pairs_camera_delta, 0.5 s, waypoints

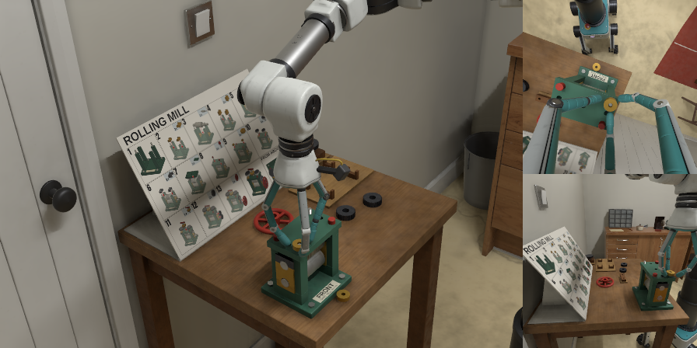R 71 129 1298, 6 84 54, -77 38 -51, 36, tips 0 -24 199, 21 12 199, -21 12 200. Base. Camera 972, -6 -84 -54

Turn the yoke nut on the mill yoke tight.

position x=+0 y=+0 z=+0 rotation rx=+0.2 ry=-0.8 rz=-0.5 grip=-14 thumb thumb_x=+0 thumb_y=+10 thumb_z=+0 index index_x=-9 index_y=-5 index_z=+0 middle middle_x=+4 middle_y=-3 middle_z=+0 | base forward=+0 left=+0 turn_left=+0.0
